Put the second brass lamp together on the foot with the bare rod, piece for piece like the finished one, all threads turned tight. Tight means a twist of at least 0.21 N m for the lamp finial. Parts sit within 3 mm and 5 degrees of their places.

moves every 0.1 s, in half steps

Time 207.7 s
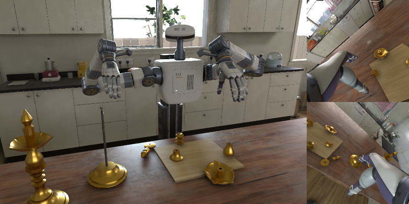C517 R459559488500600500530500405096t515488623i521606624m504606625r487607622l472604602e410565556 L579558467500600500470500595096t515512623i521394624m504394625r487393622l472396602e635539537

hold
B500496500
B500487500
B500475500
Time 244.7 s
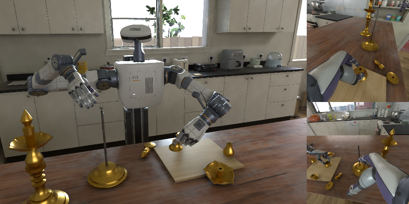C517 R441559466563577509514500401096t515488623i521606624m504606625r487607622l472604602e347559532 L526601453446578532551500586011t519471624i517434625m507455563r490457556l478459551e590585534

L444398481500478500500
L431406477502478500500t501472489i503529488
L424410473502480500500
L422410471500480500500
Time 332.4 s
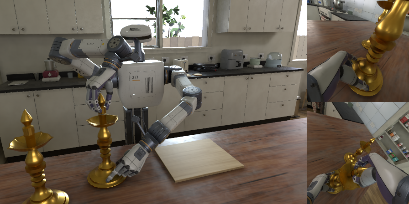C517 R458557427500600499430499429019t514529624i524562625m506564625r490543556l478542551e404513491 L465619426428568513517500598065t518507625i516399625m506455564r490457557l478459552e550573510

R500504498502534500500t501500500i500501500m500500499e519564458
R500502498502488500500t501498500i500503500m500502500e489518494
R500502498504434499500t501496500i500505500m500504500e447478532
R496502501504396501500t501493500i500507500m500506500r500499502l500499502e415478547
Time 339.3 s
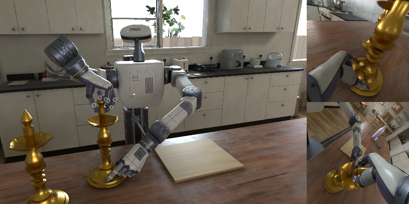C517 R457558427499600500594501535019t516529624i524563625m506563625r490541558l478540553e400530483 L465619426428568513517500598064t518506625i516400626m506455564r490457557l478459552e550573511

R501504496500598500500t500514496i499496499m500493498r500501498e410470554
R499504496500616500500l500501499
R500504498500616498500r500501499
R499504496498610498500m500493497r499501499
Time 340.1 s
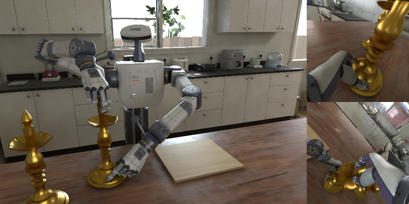C517 R458558427500600500550500413019t514529624i524563625m507564625r489543556l478542551e383513502 L465619426428568513517500598064t518506625i516399626m506455564r490457557l478459552e550574511

R500504498500606500500e558444504
R499504496500612500500t502516495i499495498e561478477
R499504496500616500500e566510450
R499504496502608500500e572516447
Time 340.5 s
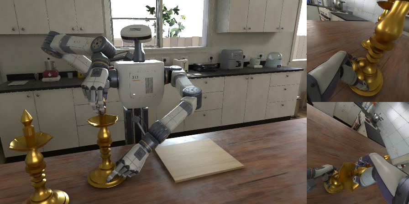C517 R457558427500600499479499402019t515529624i524563625m506564625r490543556l478542551e394507499 L465619426428568513517500598064t518506625i516399626m506455564r490457557l478459552e550574511

R501504496502592500500e569514456
R501504496502576502500t502517495i499494498m500490496e556538450
R502504498502566502500t502513496i499495499m500492497e542574436
R499504496502546500500t501504499i500498500m500497499e525576445
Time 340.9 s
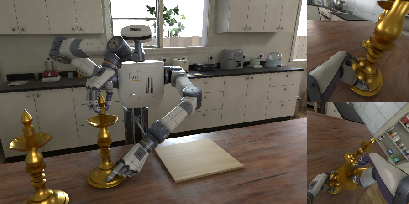C517 R458558427499600499430499428019t514529624i524563624m506564625r490543556l478542551e405515489 L465619426428568513517500598064t518506625i516400626m506455564r490457557l478459552e550573510

R500504498502518500500t500499500i500501500m500501500
R500504498502466500500t501497500i500504500m500503500e471500511
R500504498504416499500t501496500i500506500m500505500e434476540
R496502499504388499500t501494500i500507500m500507499r500498503l501498502
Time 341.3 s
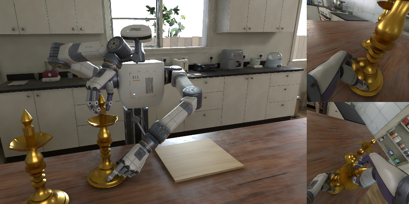C517 R458558427499600500443499418026t515526624i524566625m506567625r490543556l478542551e400517489 L465619426427568513517500598064t518506625i516400626m506455564r490457557l478459552e550574510

R496502501502382500500m500505500r500499503l500499503
R498502498500380500500t500498500r500498506l501498505e412534531
R500502498500380500500r500500504l500499503e430524530
R500500498502384498500r500500503
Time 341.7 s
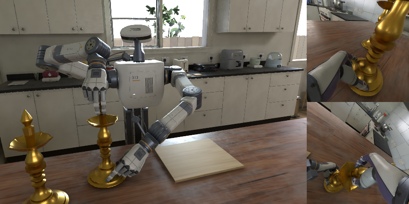C517 R458558427498600500520500402035t515522624i524571625m506572625r490541562l478540556e384521496 L465619426428568513517500598064t518506625i516400626m506455564r490457557l478459552e550573511

R497500496502388498500i500501501r500500502l500500502
R497500494502392498500r500500502
R497500494502390498500r500500502
R499500496502390498500r500500502l501500502
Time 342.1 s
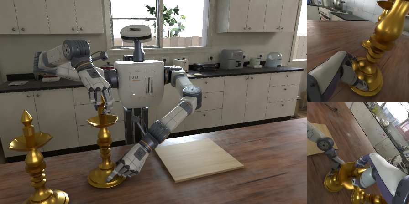C517 R458558427498600500582501443035t515522624i524572626m506572625r490541564l478540558e381528495 L465619426428568513517500598064t518506625i516400626m506455564r490457557l478459552e550573511

R500504498502388498500
R500504498502384498500t500504500i500494500m501495500r500499502e576494456
R499502496502382498500r500499501
R499498496500406498500i500494500m500495500
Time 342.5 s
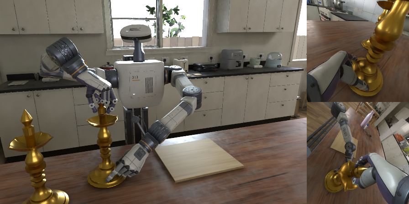C517 R457558427499600500599501516029t515525624i524568626m507569625r490540566l479539559e394529486 L465619426428568513517500598064t518506625i516400626m506455564r490457557l478459552e550573511

R502502498502448500500t500503501i500495500m500495500
R498502498t500499500i500499500m500499500
Rt501509498i499495498m500496498r500500499l500500499
R498502498500500500500t502520493i499491496m499492496r500500497l500500497
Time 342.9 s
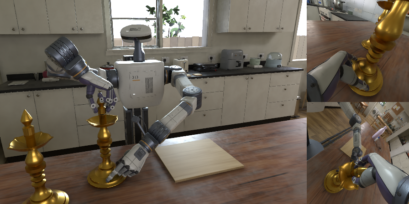C517 R458558427500600500592500539023t515526624i524564625m506565625r490540566l479539559e401530483 L465619426428568513517500598064t518506625i516400626m506455564r490457557l478459552e550573511

Rt503527491i498486495m499487495
R500502498500508500500t504531488i498483494m499487495r500500497
R500500498500544500500t503525491i498485496m500491497r500500497l501501498
R500500498500586502500t503524492i498487496m500492497l501501498
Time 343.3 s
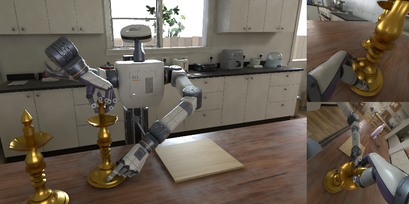C517 R458558427499600500596501528018t514529624i524562625m506561624r490540562l479540556e398529485 L465619426428568513518500598064t518506625i516400626m506455564r490457557l478459552e550573511

R498502498500610500500t503521493i498489497m500494498r500500497l501501498
R498502498500618498500t503518494i498491497m500495498l500500498
R500502498500612498500t504516495i498492497m500496498r500501497l500500498
R500502498498606498500t504514497i498493498m500496499l500500498e473442553
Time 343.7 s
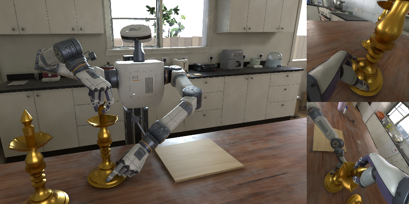C517 R457558427499600501589501454019t513529624i524562625m506562624r490540559l479540553e382524495 L465619426428568513517500598064t518506625i516400626m506455564r490457557l478459552e550573511

R502502498498604500500t504512497i498494498m500497499r500501498l500501498
R502502498498602500500t504511497r500501498
R502502498500604500500m500497499l500501499
R502502498500608500500i499493498r500501499e557434512
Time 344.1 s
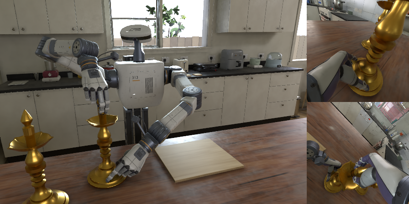C517 R457558427500600500539500408019t513528624i523563625m506562624r490542557l478542551e385510503 L465619426428568513517500598064t518506625i516400626m506455564r490457557l478459552e550574510

R502502498500614502500t505516495i499491497m500495498r499501499e564464485
R502502498498618502500t505519495i498489497m500493498e568498460
R502502498498612502500t505519494m500492497e568520446
R502502498498594502500i498488496r500501500e564526448
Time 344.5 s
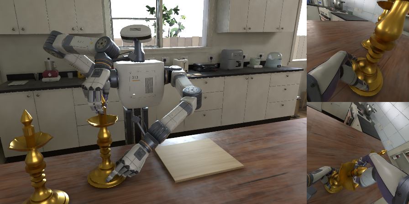C517 R457558427500600500464500407019t514529624i523563625m506563624r490542556l478542551e397507498 L465619426428568513517500598064t518506625i516400626m506455564r490457557l478459552e550574511

R503502495500578502500t505517495i498489496m500493497e556538448
R503502495500568502500t504514496i499491497m500495498e544568440
R501502496502550500500t502506499i499496499m500498499e531574444
R501502496502526500500t500499500i500501500m500501500r500499500e516554465
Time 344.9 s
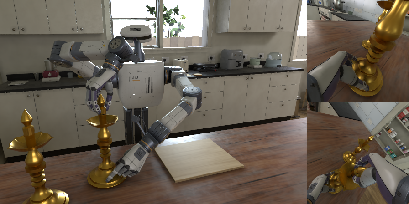C517 R457558427500600499426499433019t513529624i524563625m506563624r490543556l478542551e405518487 L465619426428568513517500598064t518506625i516400626m506455564r490457557l478459552e550573511

R501502496502476500500t500497500i500503500m500502500e480508501
R501502496500424502500t501496500i500505500m500504500e440486529
R498502498502392500500t502494500i500508500m500507500r500498502l501498502
R496502501502382500500t501496500i500506500m500507500r500498506l501498503e405514539
